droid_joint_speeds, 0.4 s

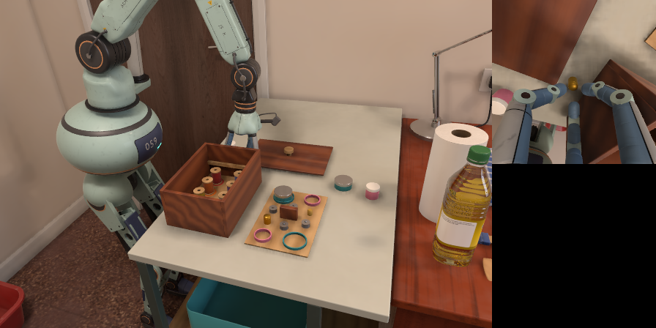R joints 0 36 116 -11 26 103, 415 -21 849, -6 -9 -99, -5 -99 9, 26, tips 0 -21 146, 18 11 146, -18 10 146. Torso joints 303. Base. Camera 794 -931 1426, -33 79 -52, 94 34 -7

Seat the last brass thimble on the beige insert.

[0.00, 0.05, -0.01, -0.02, -0.04, 0.02, 0.82, 0.000, 0.000, 0.000, 0.000, 0.000, 0.000, 0.000, 0.000, 0.000, 0.000, 0.000, 0.000, 0.000]
